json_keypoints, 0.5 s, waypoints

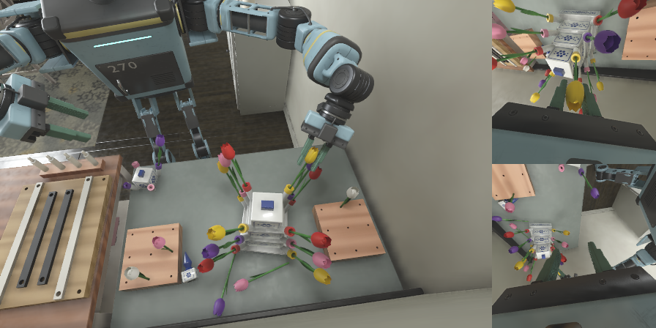R 512 -72 475, -16 54 -83, -99 -8 14, 52. L 663 413 332, 40 -51 -76, 60 77 -21, 27. Base. Camera 937 193 853, -52 11 -85, 26 96 -3
{"right": {"points": [531.6, -136.7, 574.2, 547.9, -69.1, 469.9, 476.4, -74.6, 480.3]}, "left": {"points": [615.1, 474.5, 423.6, 676.7, 430.8, 327.5, 648.5, 394.8, 337.1]}, "base": [0.0, 0.0, 0.000]}

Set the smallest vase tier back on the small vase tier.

{"right": {"points": [522.5, -135.8, 550.5, 534.5, -65.3, 447.0, 461.5, -83.2, 453.9]}, "left": {"points": [614.9, 474.5, 424.6, 684.1, 440.5, 325.9, 640.9, 385.2, 340.7]}, "base": [0.2, 0.0, 0.000]}
